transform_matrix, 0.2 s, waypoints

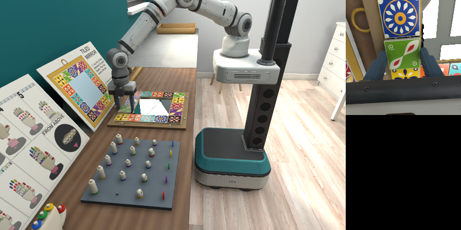R 580 439 35, 0 -1 -100, -100 0 0, 55. Base. Camera 262 1230 502, 11 -84 -53, -99 -11 -3
matrix: -0.001 -1.000 0.002 0.580 -1.000 0.001 -0.006 0.439 0.006 -0.002 -1.000 0.035; gripper: 0.055
base: 0.000 0.000 0.000

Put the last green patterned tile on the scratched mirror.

matrix: -0.001 -1.000 0.003 0.580 -1.000 0.000 -0.006 0.439 0.006 -0.003 -1.000 0.029; gripper: 0.047
